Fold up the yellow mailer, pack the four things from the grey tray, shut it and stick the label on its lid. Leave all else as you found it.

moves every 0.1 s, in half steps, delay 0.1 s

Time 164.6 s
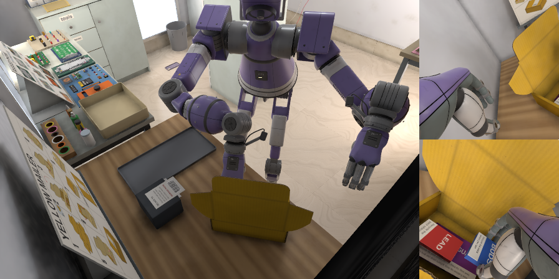C546 R505696380500600499477499403045t514515624i521575625m504575625r488575622e457655458 L578660364489598483551520584030t515476624i521430625m504431625r487430621e623671435

R498562490e506526505
R499554494
R500540497500500500500
R500530500
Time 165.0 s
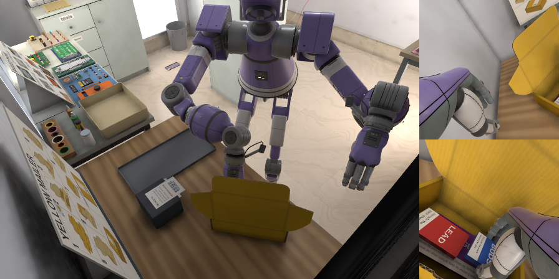C546 R505707378500600497477497403045t515515624i521575625m504575625r488575622e458660459 L578660363489598483551520584030t515476624i521430625m504431625r487430621e623671435

R500526500503500500500
R500514500
hold
hold
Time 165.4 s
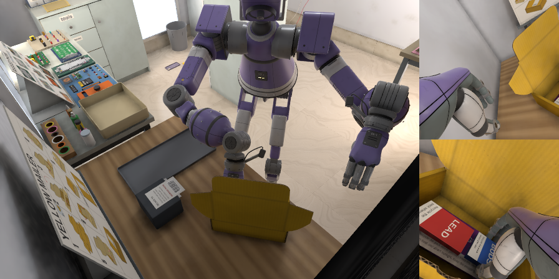C546 R505712378500600499477499403045t515515624i521575625m504575625r488575622e459662459 L578660363489598483551520584030t515476624i521430625m504431625r487430621e623671435

R500500500
Rt501509499i500495499r500499500
Rt500503500i500498500m500499500
Rt500499500i500501500m500501500r500501500
Ri500501500m500502500r500502500
Rt500499500i500502500m500502500r500503500
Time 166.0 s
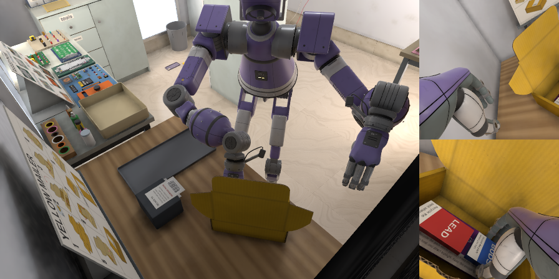C546 R505712378500600499477499403047t515514624i521576625m504576625r488575622e459662459 L578660363489598483551520584030t515476624i521430625m504431625r487430621e623671435

Rt500498500i500503500m500503500r500503500
Rt500495500i500506500m500506500r500507500
Rt500496500
Rt500499500
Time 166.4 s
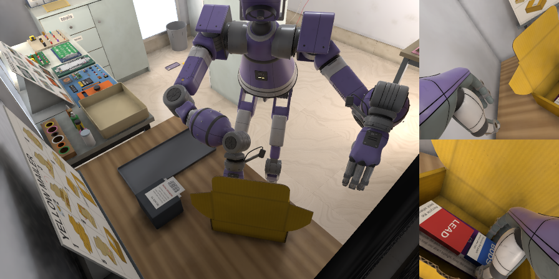C546 R505712378500600499477499403053t515511624i521580625m504580625r488580622e459662459 L578660364489598483551520584030t515476624i521430625m504431625r487430621e623671435

hold
R500496500
R500480500
R499460502
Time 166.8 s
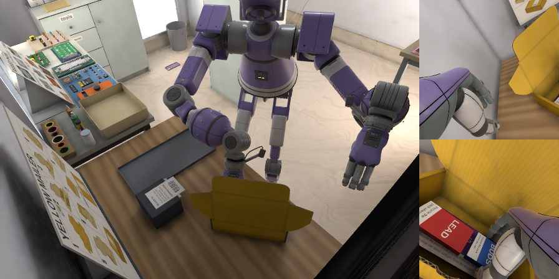C546 R505711378500600499477499403058t515510624i521583625m504583625r488584622e459662459 L578660363489598483551520584030t515476624i521430625m504431625r487430621e623671435

R501436506
R501418508499498502500e485460493
R503410515494498501500e478456498
R501410527490496502500
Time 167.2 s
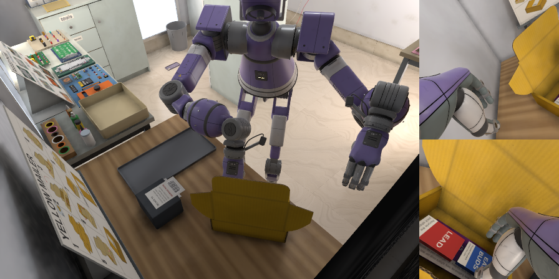C546 R505697380499600498478497403058t515510624i521583625m504583625r488584622e457656458 L578660363489598483551520584030t515476624i521430625m504431625r487430621e623671435

R503406541485494503500
R502408551482492503500
R501410555479490503500
R501416552481490505500e465466518
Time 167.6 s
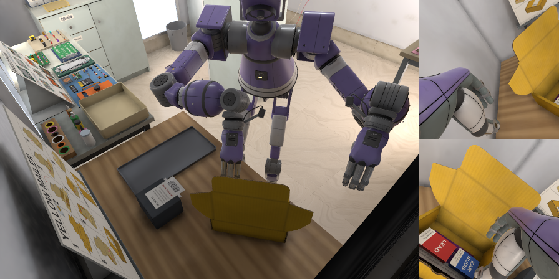C546 R506676389498599485483485403058t515510624i521583625m504583625r488584622e450649460 L578660363489598483551520584030t515476624i521430625m504431625r487430621e623671435

R503436541486494504500e474470512
R503452528490496502500
R501476514
R499494504500498500500
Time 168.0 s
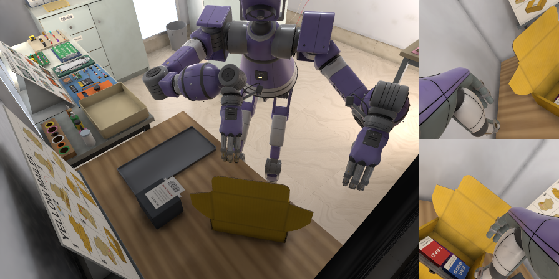C546 R506664396496597474487474404058t515510624i521583625m504583625r488584622e444644463 L578659364489598483551520584030t515476624i521430625m504431625r487430621e623671435

R500500500
hold
R500498497t500504500i500497500m500497500r500497500
R499486486498500499500t500509500i500492500m500492500r500492500
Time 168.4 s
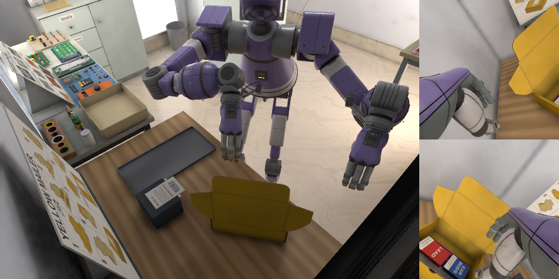C546 R506663396497597475488475404058t515510624i521583625m504583625r488584622e444643464 L578660364489598483551520584030t515476624i521430625m504431625r487430621e623671435

R499470470497500500500t500513500i500488500m500488500r500488500
R498452455497500500500t500511500i500488500m500488500r500488500
R499440442497500500500t500500499i500499500m501500500r500494500
R497432438494500501500t501507498i500495499m500498499r500495500
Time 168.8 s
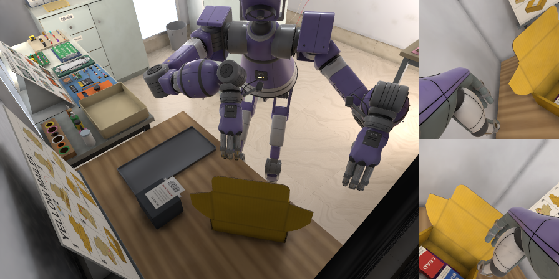C546 R505656389497596473488473404033t515523624i521570625m504570625r488571622e446640461 L578660364489598483551520584030t515476624i521430625m504431625r487430621e623671435

R495432437t500501500i500497500m500497500r500498500e527456480
R495438437t500502501i500495500r500498500
R495446434t499501501m500496500
R491466433500500500500t500506499i500497499m500499499
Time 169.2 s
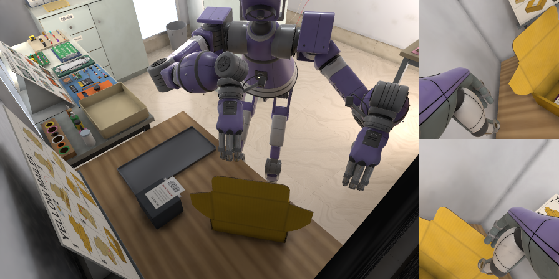C546 R504642375496596472488472405029t515524624i521567625m504568625r488568622e453631457 L578659364489598483551520584030t515476624i521430625m504431625r487430621e623671435

R488488436506500499500t501517496i500491498m500495499
R488512446506500499500t500503500i500499500m500499500
R492528462503500500500t501506499i500497500m500498500
R495542481t499492502i500505501m500502501
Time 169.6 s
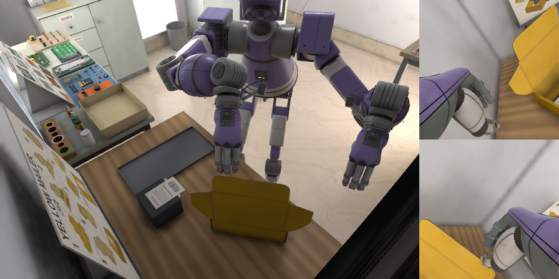C546 R502641363497597475488475404015t515534623i521562624m504565624r488568622e461628452 L578660363489598483551520584030t515476624i521430625m504431625r487430621e623671435

R496548492i500504501
R497546497500500500500e489520504
R500540500
R500522500
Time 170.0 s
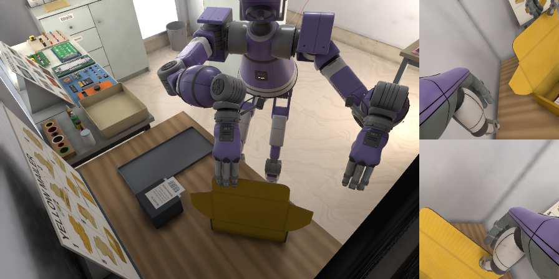C546 R502650361497597476488476404024t515528624i521567626m504566625r488568622e461632452 L578660363489598483551520584030t515476624i521430625m504431625r487430621e623671435

hold
R500500500
hold
Rt500503500i500496500m500497500r500497500
Rt500505500i500494500m500495500r500495500
Ri500494500m500495500r500495500
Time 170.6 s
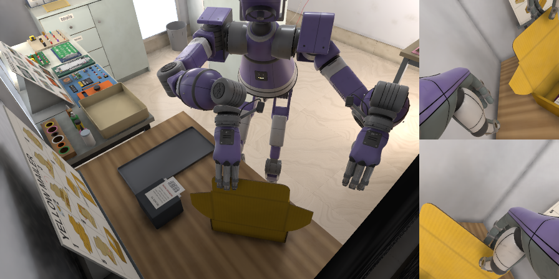C546 R502652361497597476488476404021t515529624i521565626m504565625r488566622e460634452 L578660363489598483551520584030t515476624i521430625m504431625r487430621e623671435

Rt500504500i500494500m500495500r500495500
Rt500504500i500494500m500495500r500495500
Rt500504500i500494500m500495500r500495500
Rt500504500i500493500m500495500r500495500
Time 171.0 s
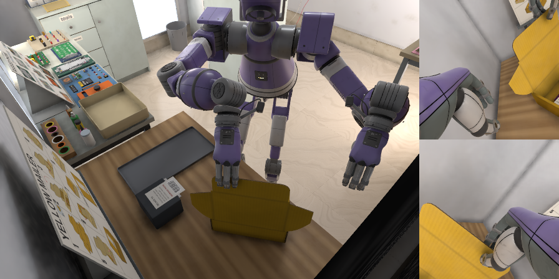C546 R502652361497597476488476404009t515534624i521557626m504559625r488560622e460634452 L578660364489598483551520584030t515476624i521430625m504431625r487430621e623671435

Rt500504500i500494499m500495500r500495500
Rt500504500m500495500r500495500
Rt501504498i500495498m500499499r500493500
Rt502515494i499489496m500497498r500493500
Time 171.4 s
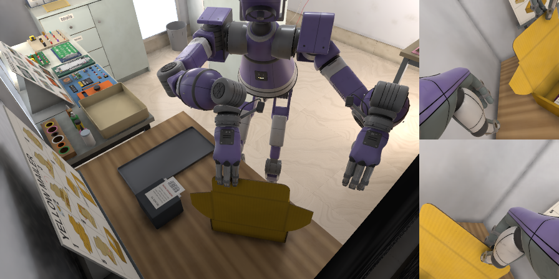C546 R502652361497597476488476404001t515537625i521553626m504553626r488554622e461634452 L578660364489598483551520584030t515476624i521430625m504431625r487430621e623671435

Rt503525489i498483493m501495496
R502500501497500500500t503528487i498481492m501494497r500495498
R504502511489500501500r501494497
R505504522477500502500
